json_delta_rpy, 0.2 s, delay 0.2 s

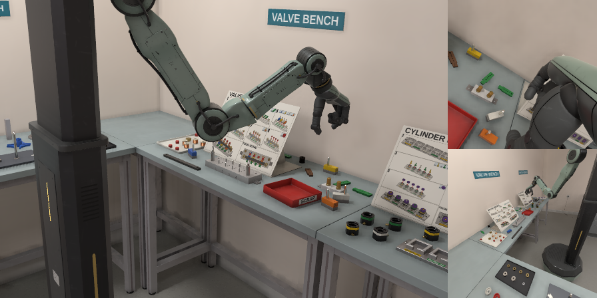R 651 -215 269, -1 0 -100, 100 -4 -1, 35, tips 20 17 140, 21 90 133, 8 53 90, -13 49 80. Base. Camera -507 -1139 666, 59 74 -31, 79 -61 3

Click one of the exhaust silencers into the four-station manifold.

{"arm": {"position": {"x": 13.8, "y": 2.1, "z": -19.8}, "rotation": {"roll": 0.1, "pitch": 0.0, "yaw": -0.8}, "grip": 0.15, "thumb": {"thumb_x": 0.3, "thumb_y": 7.3, "thumb_z": -0.5}, "index": {"index_x": 0.1, "index_y": -1.6, "index_z": 0.1}}}
